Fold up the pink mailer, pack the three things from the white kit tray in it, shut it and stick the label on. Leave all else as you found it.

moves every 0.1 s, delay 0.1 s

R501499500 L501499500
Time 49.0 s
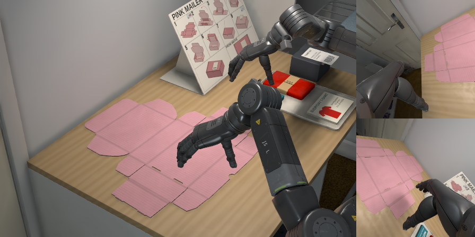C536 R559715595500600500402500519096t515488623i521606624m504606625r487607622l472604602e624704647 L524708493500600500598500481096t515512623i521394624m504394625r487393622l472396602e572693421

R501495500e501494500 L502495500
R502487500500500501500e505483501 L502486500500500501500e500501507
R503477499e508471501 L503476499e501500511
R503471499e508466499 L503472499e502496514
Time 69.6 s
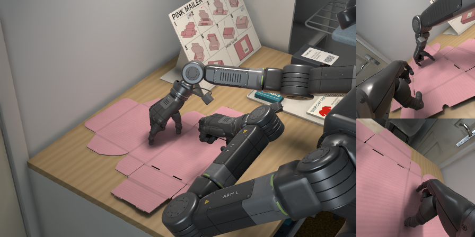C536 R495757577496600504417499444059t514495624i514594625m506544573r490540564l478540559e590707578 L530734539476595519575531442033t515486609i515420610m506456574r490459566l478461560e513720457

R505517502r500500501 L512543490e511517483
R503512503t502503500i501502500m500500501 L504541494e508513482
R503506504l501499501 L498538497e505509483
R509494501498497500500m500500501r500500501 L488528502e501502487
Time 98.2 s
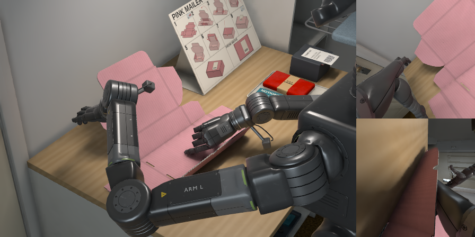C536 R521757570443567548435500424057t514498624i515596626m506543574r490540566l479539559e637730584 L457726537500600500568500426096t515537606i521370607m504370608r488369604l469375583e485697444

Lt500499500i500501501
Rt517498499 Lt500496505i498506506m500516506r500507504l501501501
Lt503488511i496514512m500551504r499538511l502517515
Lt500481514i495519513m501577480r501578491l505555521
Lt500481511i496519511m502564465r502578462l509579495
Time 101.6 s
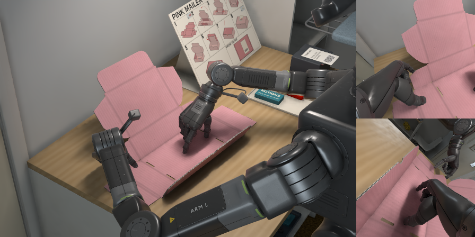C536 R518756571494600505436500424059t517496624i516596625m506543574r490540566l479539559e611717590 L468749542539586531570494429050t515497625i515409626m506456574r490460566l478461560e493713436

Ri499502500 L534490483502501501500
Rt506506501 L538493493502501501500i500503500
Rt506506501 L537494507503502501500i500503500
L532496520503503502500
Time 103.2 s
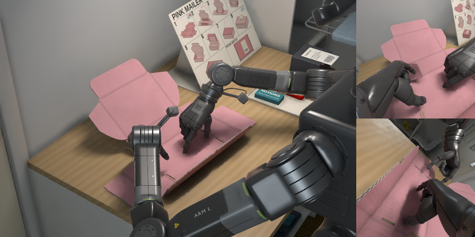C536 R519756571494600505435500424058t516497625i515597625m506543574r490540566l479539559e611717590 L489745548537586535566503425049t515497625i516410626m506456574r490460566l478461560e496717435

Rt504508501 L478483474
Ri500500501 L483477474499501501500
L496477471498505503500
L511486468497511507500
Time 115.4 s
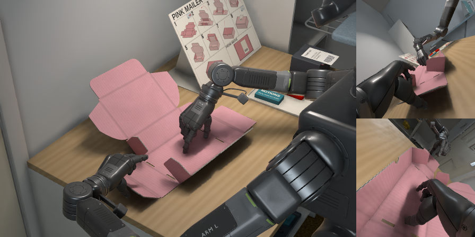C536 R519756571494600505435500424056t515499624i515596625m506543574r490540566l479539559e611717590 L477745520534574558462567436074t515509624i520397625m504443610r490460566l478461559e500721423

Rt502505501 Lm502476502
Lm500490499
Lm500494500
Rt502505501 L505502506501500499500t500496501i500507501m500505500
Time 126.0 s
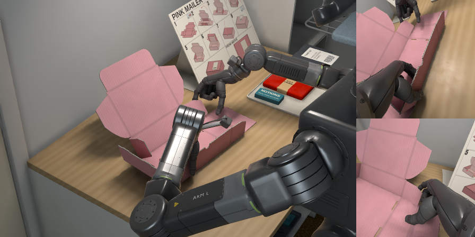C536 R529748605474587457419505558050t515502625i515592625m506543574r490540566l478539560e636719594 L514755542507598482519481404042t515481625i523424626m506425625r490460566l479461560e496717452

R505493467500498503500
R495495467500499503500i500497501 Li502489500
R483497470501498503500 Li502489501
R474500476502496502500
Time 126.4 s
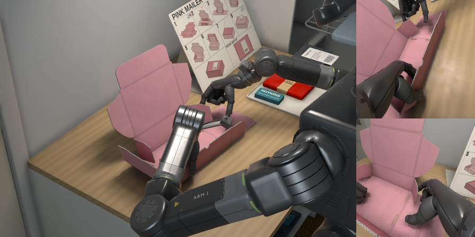C536 R532745593471586458418501557050t515503625i515591625m506543574r490540566l478539560e643720593 L514755542507598482519481404041t515481624i523424626m506425625r490460566l479461560e496717452

R467505485502496502500
R465510493502496502500i501499500
R468517499502496501500 Lt500500501m501489502
R472521501502496501500
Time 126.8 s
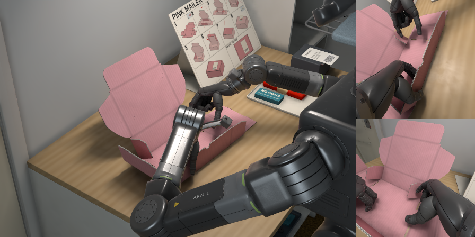C536 R521746586471586458415497553049t515503625i515589626m506543574r490540566l478539560e633723590 L514755542507598482519481404041t515481624i523424626m506425626r490460566l479461560e496717452

R483516501i501502500 Lt501501501i502489500
R495506501 Li502490500
R509492502499502499500i500503499 Lm500490502
R519481503498503499500 Lt500499500
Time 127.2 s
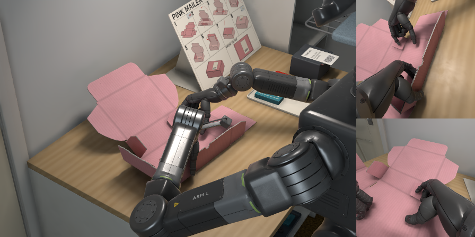C536 R514752586471587459414495550049t515503625i516589626m506543574r490540566l478539560e626725588 L514755542507598482519481404043t515482625i524424625m507425625r490460566l479461560e496717452

R526478508498504499500i500502499
R527482514498504498500i500501500
R525488522498504498500
R522488526498503498500t500497500i499503501 Lt499498499
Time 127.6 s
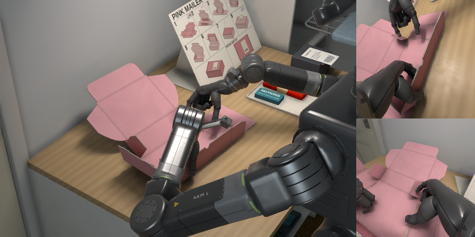C536 R523745588471586458416498554050t515503625i516591625m506543574r490540566l478539560e634722591 L514755542507598482519481404043t516482625i524424625m507425625r490460566l479461560e496717452

R516476522t500492500i499508500 Li502491501
R509463513498501499500t500498500i500502500
R496466503495505500500t500495500i500504500 Lm499490502
R486479496492511501500i500503500
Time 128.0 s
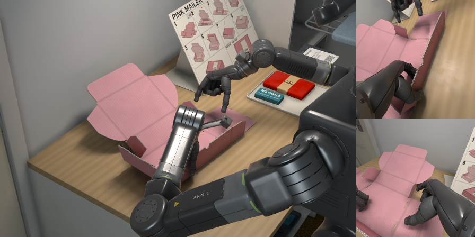C536 R530735596471586457418500557058t515497625i515597625m506543574r490540566l478539560e639717595 L514755542507598482519481404041t515481624i524424625m507425625r490460566l479461560e496717452

R478488492489514501500t500496500 Li502491501
R477490491489514501500
R477491491489514501500
R478491491489514502500e480504496 Lt500500501i502491501
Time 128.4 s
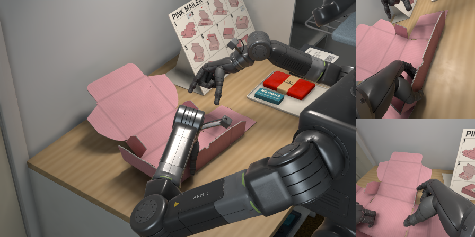C536 R523728594462579452428508569063t515493625i515600625m506543574r490540566l478539560e632718594 L514755542507598482519481404041t515481624i524425625m506424625r490460566l479461560e496717452

R478490491488514502500
R480491491489514501500 Lm500490503
R486494494493509501500
Lm500491503
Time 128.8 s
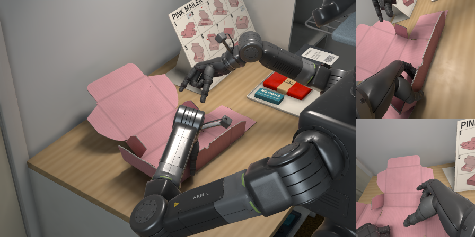C536 R514724589450570449444519581063t515494625i515600625m506543574r490540566l478539560e623720592 L514755542507598482519481404042t515482625i524425625m506424625r490460566l479461560e496717452

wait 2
Li502492501
Lm501491503
Lt500499499
Rt500496499i501505498m500501504r500500501
Rt500486495i503514494m498512524r499502514l501499504
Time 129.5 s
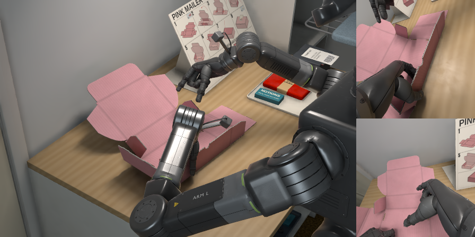C536 R513724589449569449445520581063t515494625i515600625m506543574r490540566l478539560e623720592 L514755542507598482519481404042t515482625i524425626m506425625r490460566l479461560e496717452

Rt500478489i504522489m497546540r497524541l499507529
Rt500476485i505526483m498577529r496566544l494540545 Li501491501
Rt500483487i504516488m500574508r497585522l488578525
Ri502508492r500560500l490575498 Lm500491502
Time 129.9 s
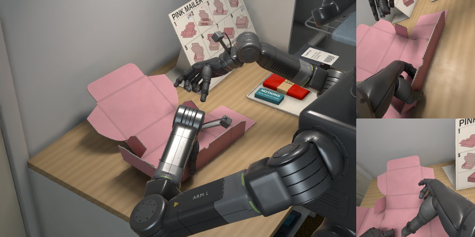C536 R513724589449569449445520581096t515473615i519622615m503586616r487563608l477546591e623720592 L514755542506598482519481404041t515481624i524425626m507425625r490460566l479461560e496717452

Rt500497496l496543482
Ri500501499r501511494l502513489
R499503500t500502502i500497503m500497503r500503501l504500500
R498517499t500504504i500495504m500495504r500500503 Li501491500
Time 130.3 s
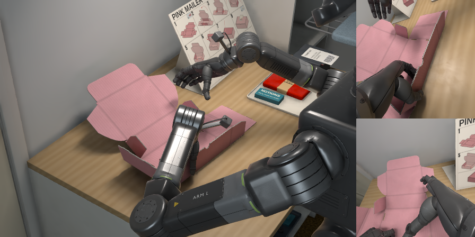C536 R513724589449569449445520581096t515464607i521630607m504630609r487625608l469620589e623720592 L514755542507598482519481404041t515481624i524425626m506425625r490460566l479461560e496717452

R498531498501500501500t500504504i500495504m500494504r500496504 Lt500500501
R502536495t500506504i500495504m500494504r500495503
R507530492502500502500
R511520489t500503502i500497503m500498502 Li501491501
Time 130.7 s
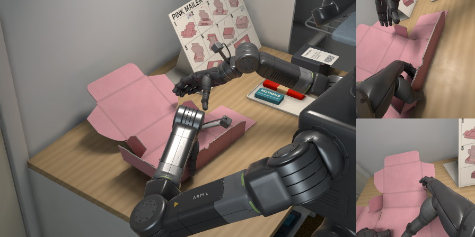C536 R513735588449569449445518581096t515470612i521623612m504623614r487623611l472618591e627726588 L514755542507598482519481404042t515482625i524425625m506425625r490460566l479461560e496717452

R514511487501500502500t500502502i500498502r500501500
R516505485t500499499i500499500
R517503483501500501500t500505503i500496502m499496502r500499500
R516503482501500501500t500512506i500493504m498493503r500497501 Lm501491503
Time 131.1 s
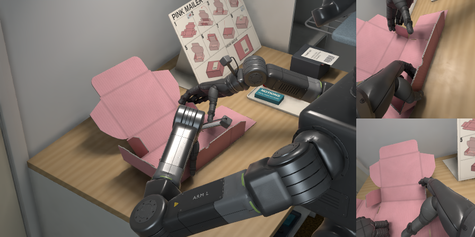C536 R518738583447569451444515582096t515472614i521621614m506623615r487624611l472618591e632728586 L514755542507598482519481404043t515482625i524424625m506424625r490460566l479461560e496717452

R515505482501500501500t500515507i500492504m497493503
R514508482500500501500t500511505r501498501 Li501492501
R513510482500500501500t500491495i500506497m497503499r501499501 Lt500498499
R512513485502500503500m497505498r501498502e519507491
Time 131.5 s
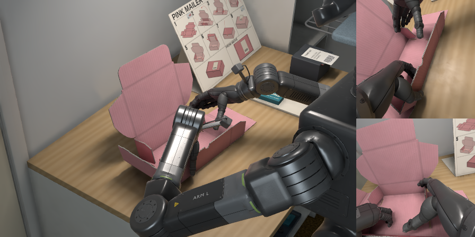C536 R524739577445569453444510582096t515486620i521613618m507617617r487623611l472618591e639731583 L514755542507598482519481404043t515482625i524424625m506424625r490460566l479461560e496717452

R509515488504500505500m496505498e520507489
R505518494506500508500m496503499 Lm501492503
R501520498508500511500m495503499r501495503 Lt499500500
R500523500510500512500r502494503 Li500493501
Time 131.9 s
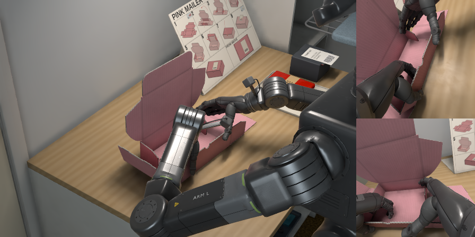C536 R528743572439567458444500583096t515475615i521620615m507622616r487625610l472618591e647734579 L514755542506598482519481404041t515480624i524424625m506424625r490460566l479461560e496717452

R499523500509500511500m494501500r502494503 L500509498498500499500t499503500i500490501m500489503
R498519501505500507500r503493504 L501505496501500501500t499504500
Rr503492504 L502499493505500503500t500504501i500489501m501489503
Rt501499500m492499501 L502487491510501504500t501508500i500485499m501483501
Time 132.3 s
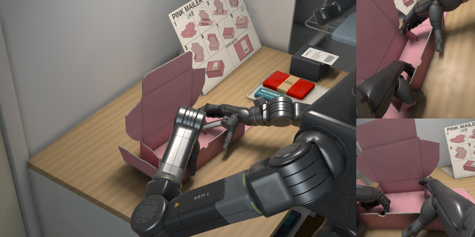C536 R528748572428562468445478581096t515473614i521621615m508623615r485624611l472618591e653739570 L514755541505598483519482403046t514482624i523421626m506422626r490460566l479461560e496717451

Rm492499501r504493503 L501472491513503503500t501508500i500493499m501483499
Rm491498501 L499455493515506502500i500501499m500495498
R498511499r505493503 L496447493514510501500t500501500i500501500m500499498
Rm490498500 L483449488511513500500i500505500m499508499
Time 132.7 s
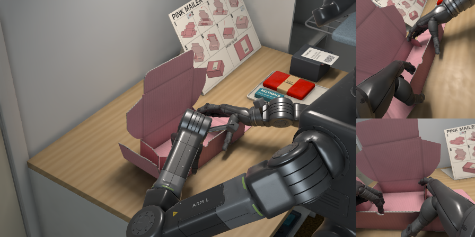C536 R528748573428563469445477581096t515472614i521621615m509623616r486623612l472618591e653739570 L515745538500600499516499401068t515491624i524410625m507405626r490460566l479461560e494716442

Rm489497500r505492504 L470458481509515499500t500496500i500505500m499511499
Rt500501500 L460469475509516498500t500496500m500512500
Rm488497501r506492504 L456477473509517497500i500505500m500505500
L455487473509517497500t500501500i500501500
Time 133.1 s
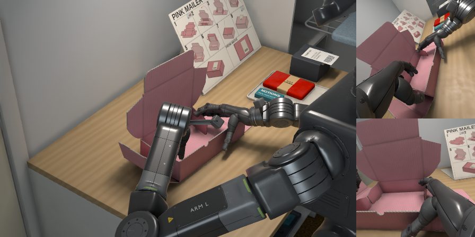C536 R528748573428563469446477581096t516472614i521621615m509622615r486623612l472618591e653739570 L506727532501599514496514401057t515488624i524415625m506416625r490460566l479461560e490706428

Rm487497501 L454493473509518497500t500494500i500504500m500502500r500500499l500500499
Rr507491504 L454498473509518497500t500499500i500502500r500500499
R498511499t499500500m486496501 L454501473510519497500t500496500i500503500
Rr508491504 L455513474510519498500t501484498i499509499m500509498r500500498l500500498
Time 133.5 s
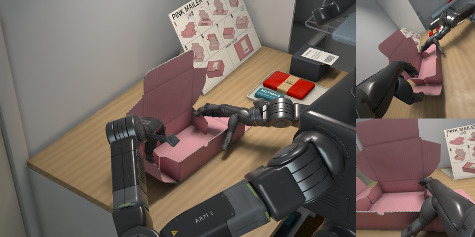C536 R528748573428563470446477581096t515473614i521621615m508622615r485623612l472618591e653739570 L488723520509596525474526407050t515484624i524419625m506419625r490460566l479461559e492700414

Rm485496502r508490504 L458527476509517498500t500499500i500501500m500501500r500500501l500500501
Rm485496501r509490504 L470539484506513499500t500491499i500506500m500506499r500500499l500500499
Rm484496501 L485541493503508499500t499508501i501498501m500497501r500500501l501500501
Rm484495501r510490504 L495528500i500499500r500500501
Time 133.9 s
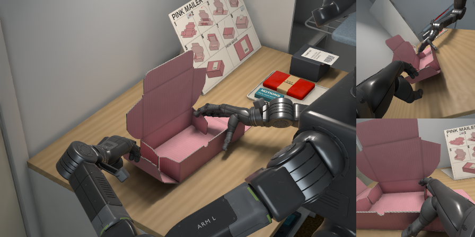C536 R528748573428563470446477581096t515473614i521621615m508622616r485623612l471618591e653739570 L473732511519592533456538419039t515478624i523424625m506424625r490460565l478461559e494705415

L498512502i500497500
Rm483495501r511489504 Lm500499500
L500500501
Rm482495501
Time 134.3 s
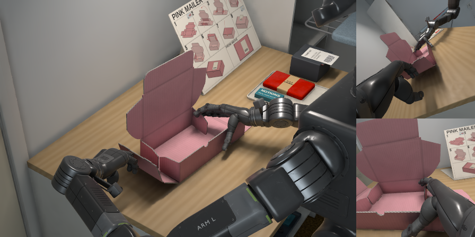C536 R528748573428563470446477581096t515473614i521621615m507622616r485623612l471618592e653740569 L472739510520592534453539421046t515483625i524423625m506422625r490460566l479461559e495708417

Rt500501500r512489504 L504498507e498497501
Rm481495500 L512494519
Rm481494500r513488504 L519492529500502500500
Rt500497499m480494500 L523494532500504500500
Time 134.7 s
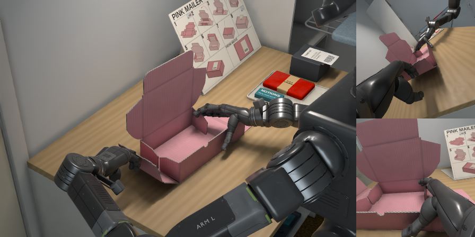C536 R528748573428563470446477581096t515475615i521621615m507622616r485622612l471618592e653739569 L474738513520592533453539421046t515484625i524422625m506422625r490460566l479461559e494708418

Rt500496498r514488504 L524496532500506500500
Rt500496498m479494500 L524498532500506500500
Rr514488504 L526501532501508499500t500499500i500502500m500497501
Rm478493501r515486505 L532505534503510497500m501491503
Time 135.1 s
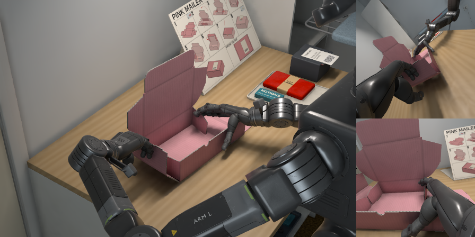C536 R528748573428563470446476581096t515473614i521621615m507622615r485623611l471618592e653739570 L481736524522592533448539424040t515484625i523426625m506432623r490460566l479461559e493710426

L533508533504509496500t501500500i501493501m501484504e503512526
Rm479487503r517482508 L531508531505507495500i501487502m501476506
Rm480487502r517482507 L522509524504504497500i501491501m500486502
Rm480488501r517482506 L516510519503502497500i500498500m500495501
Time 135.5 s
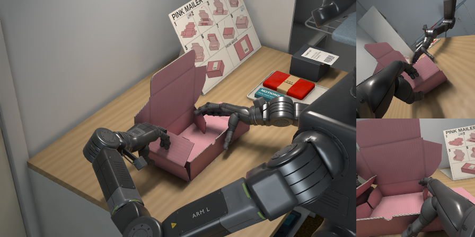C536 R529748574428563471446477581096t514471613i521621615m506624615r484624611l471618592e653739570 L493737536530589535443546432045t515483625i524424626m506423625r490460566l479461559e494714436

Rt501501500i500499500m487492501r513487506l500499501 L513510515499500501500t500499500i500502499m500499500
Rt501505503i500497501m495495501r506489507l501494505 L508510511493500506500m500501500
Rt501509505i500496502m498495502r504491506 L505509507488500510500t500498500i500503500m500504500
Rt501513507i500494503m498493502 L503509505486500512500t500494499i500502500m500503499r500500499
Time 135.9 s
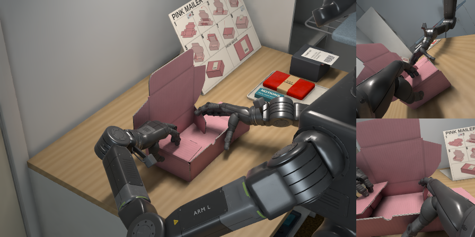C536 R529748573428564471446476581096t515470612i521619615m507623615r484625612l472614595e653739570 L499741542528590533440543432046t515483625i524423625m506420626r490460566l479461559e494715442

Rt501514507i500494503 L502510503485500513500t500485497i499506499m500507498r500500497l500500498
Rt501508504i500497501 L501511503486500513500t500493499i500503499m500502499
Rt500502502i500501500m495496502 L499512502487500511500t500498500i500502500l500500498
Rt501498499i500504499 L497511500490500509500r500499498l500499499
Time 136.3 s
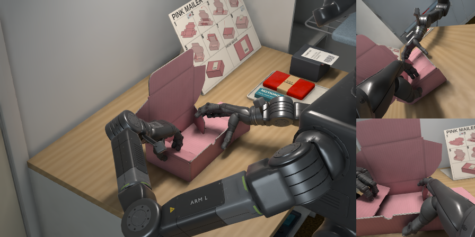C536 R529748573429564470445477581096t514479617i521613618m509622615r484625612l472612597e653739570 L499744543514598516436521427031t515472623i523427625m506426624r490460564l479461558e492711445

Rt501496498i500504499m495497502 L496509499493500506500t500499500i500503500m500502500l500499499
Rt502496497i500503498m495497501 L497505499t500498500
Rt501496498m495497501 Ll500500499
Rt500496498i500502498 Lr500500499
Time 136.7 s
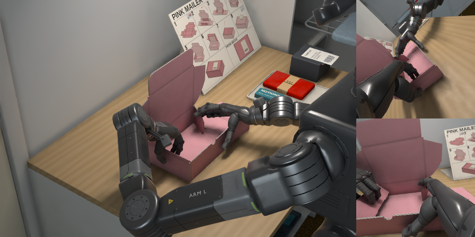C536 R529748573429564470445477581096t515476616i521617617m509623616r484624612l472612597e653739571 L499747542505600506434508425032t515473623i524426625m506426624r490459562l479460556e491709448

Ri500502499m495497501 Lt499506501i500502501m500502501r500500502l500500502
R497510497t500498499i500502499 L498502499500499500500t499502501i500499501m500498501r500501504l500501504
R498501498 L500502500501497499500t500499500i499501500m500500501
R498490499t500501500i500501500r503492504l500501500 L502502500503495497500t501493499i499503500m500502500r500500501l501500500
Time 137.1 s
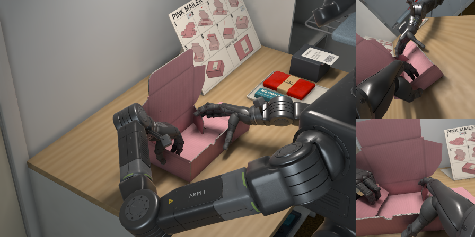C536 R529748573429564470445478581096t515471614i521618616m509623616r484624612l472612597e653739571 L499747542505600506435508425034t515475624i524426626m506427625r490460564l478460558e491709448

R499480500t500499499i500503498m495500499r503496501l499504497 L504501500504494496500t501493499i499504499m500503499r500499498e501503488
R502474502498498501500t500496497i500507495m497506495r503501498l499507493 L505500500505494496500m500503499l500500498
R512480504502494498500t500492493i500510492m498508493r502508493l498511489 L504501499507496495500t501493498i500504499m500503499r500500498l500500498
R522488506506489494500m499507493r501507494 L501502497509498494500t501492498
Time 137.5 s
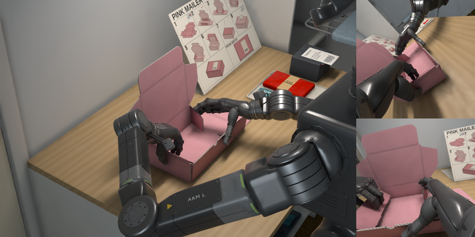C536 R528742573429563467445480581096t515470612i521622613m505623614r487620614l471615594e653737574 L500747543509599512441514421030t515472624i523427625m506428625r490459564l479460558e491711444

R528494507509485492500m499504496r501507494 L499502497508499494500t501491498i500505499m500504499r499500498
R529496507510484492500r500505495l499503496 L499502498507500495500i500506499l500500499
R529496507509485492500m500501500 L500501498504500496500t501492498m500505499
R528496507509485492500 L500502498503500498500t501491498i499507499m500506499r500499499l500499499
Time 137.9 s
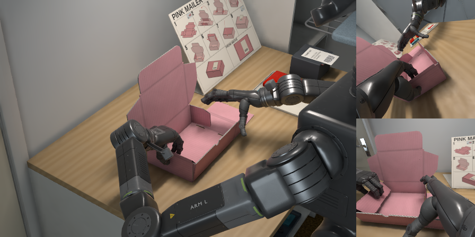C536 R540739576444574463428478565096t515464607i521630607m504630608r488630605l470623585e664717590 L500748542516596523444528422024t515468623i524429625m506429625r490459562l479460556e493715440

R528496506510485492500 L500501498502500498500t502491498i499507499r500499499
R528496506510485491500 Lt502489497i499508498m500507498r500499499l501500499
R528496506510485491500 L499502499502500499500t502488497i499509499m500508498r500500499
R528496506509485491500 L499502498502500499500t502487496i499510498m500508497r500500499l500500499
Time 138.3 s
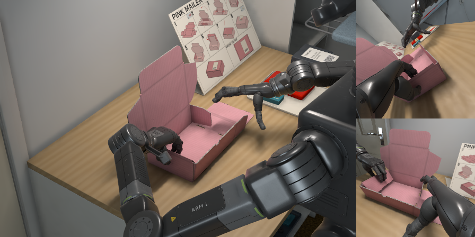C536 R550738579458583463415479549096t515464607i521630607m504630608r487631604l470623586e669703595 L500748542518595525445531423022t515467623i524430625m506430625r490459561l478460555e494715439

R528496505509485492500 Lt502486496m499508497r500500499
R528496505509485492500 L500502499t502485495i499511497m499510496r500499499l500499499
R528496505510485491500 L500506499
R528497504510485491500 L500510499498500501500t503484495i499512497r500499499l501500499
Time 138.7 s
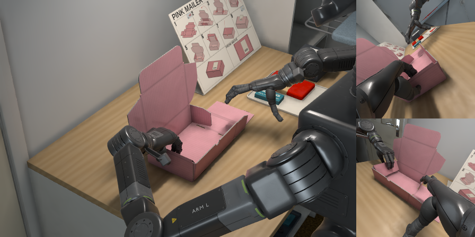C536 R564737582477592469404485525096t515464607i521630607m504630608r487631604l470623586e676688597 L500748542519595526445532423020t515466623i524431625m506431625r490458560l478459554e494716438

R527497504510485491500 L500512499496501502500t503483494m500511496r500500499
R525497504509485492500 L501512500494501504500t503483494i498513496r500500499
R516497504505490495500 L501513500493500504500t502481493i498512497r500500499l500500499
R506499502 L501514500492500504500t502480493i498512497r500500499
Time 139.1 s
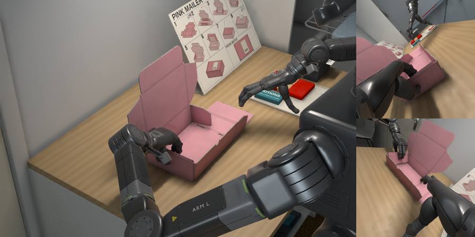C536 R575736584493597479400494504096t515464607i521630607m504630608r487631604l470623586e680682596 L500749542514596522443527422017t515464622i524432625m507432624r490458558l479459553e493714440

R499500501500499499500 L501515500492500504500t503479492i499512497m499511496
L501516500492500505500
R498500501 L501517500491500505500t503478491i499513497m499511496r500500499l500499499
L501518500492500504500
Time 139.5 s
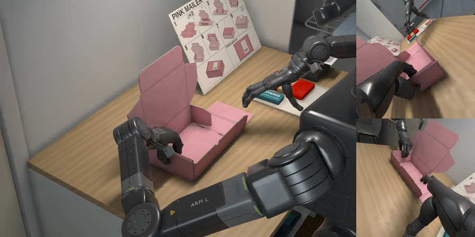C536 R576736584494598479400495502096t515464607i521630607m504630608r487631604l470623586e679682596 L500749542508599514442516420013t516462622i524434624m506434623r490457557l478459552e492712443

L501518499494500502500t503477490i498512496m499510496
L501517499
hold
hold
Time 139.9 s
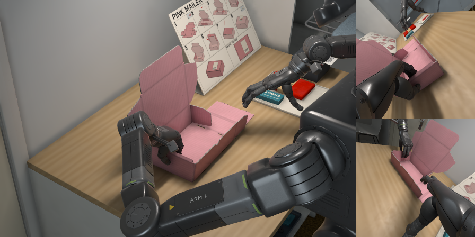C536 R576736584494598479400495502096t515464607i521630607m504630608r487631604l470623586e679682596 L499749542504600509442510419010t516462621i524436624m506437623r490456556l478458551e491711444

hold
hold
R498500501
R498500502
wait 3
L499501501500500500500
